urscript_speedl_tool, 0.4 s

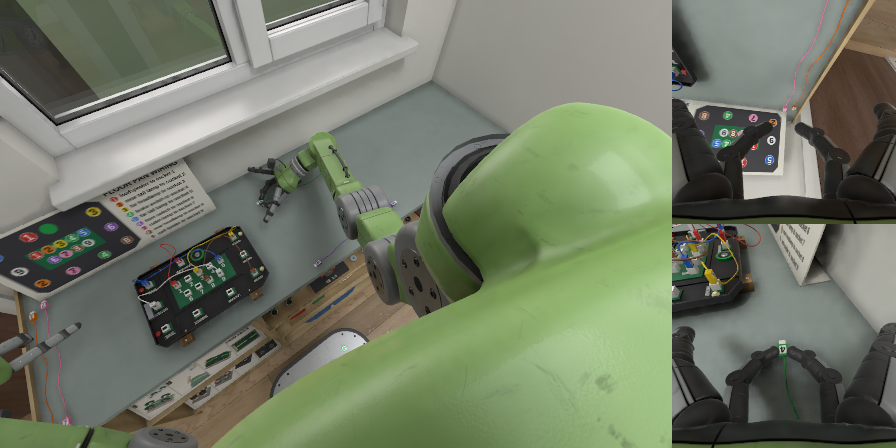R -240 702 488, -80 50 -33, -38 0 92, 126, tips 18 -98 131, 18 104 128, -18 10 146, -18 -13 147. L -612 582 27, -36 87 34, -69 0 -72, 126, tips 18 98 131, 18 -104 128, -18 -21 146, -18 22 146. Base. Camera 730, 0 87 49, 100 0 0

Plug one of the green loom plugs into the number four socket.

speedl(in_tool([-0.001, -0.001, 0.000, 0.00, 0.00, 0.00]), a=5) # right
rq_move(0) # right
set_thumb([0.000, 0.000, 0.000]) # right
set_index([0.000, 0.000, 0.000]) # right
set_middle([0.000, 0.000, 0.000]) # right
set_ring([-0.001, -0.003, 0.001]) # right
speedl(in_tool([0.000, 0.000, 0.000, 0.00, 0.00, 0.00]), a=5) # left
rq_move(0) # left
set_thumb([0.000, 0.000, 0.000]) # left
set_index([0.000, 0.000, 0.000]) # left
set_middle([0.000, 0.000, 0.000]) # left
set_ring([0.000, 0.000, 0.000]) # left
set_base([0.000, 0.000, 0.000])
